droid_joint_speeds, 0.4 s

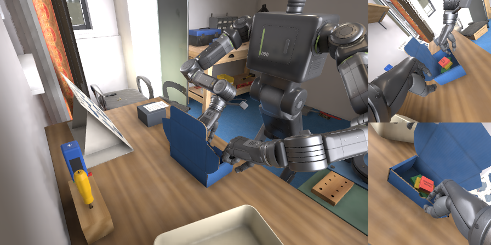R joints 52 21 -82 106 15 -80 73, 431 14 57, 7 1 -100, 98 19 7, 5, tips 15 32 124, 16 60 126, 6 44 74, -10 40 66, -21 39 59. L joints 45 42 -37 72 108 -75 -73, 512 220 137, 6 -34 -94, -15 93 -35, 14, tips 15 -27 125, 15 -67 125, 6 -44 74, -10 -40 66, -21 -39 60. Torso joints 371. Base. Camera 897 515 553, -50 -70 -51, -82 58 0

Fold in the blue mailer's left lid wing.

[0.00, 0.00, 0.00, 0.00, 0.00, 0.00, 0.00, 1.00, 0.001, 0.011, 0.000, 0.003, -0.015, 0.001, 0.000, 0.000, 0.000, 0.000, 0.000, 0.000, 0.000, 0.000, 0.000, -0.04, -0.10, -0.05, 0.09, -0.09, 0.12, 0.10, 0.85, 0.000, 0.000, 0.000, 0.000, 0.000, 0.000, 0.000, 0.000, 0.000, 0.000, 0.000, 0.000, 0.000, 0.000, 0.000, 0.000, 0.000, 0.000, 0.000]
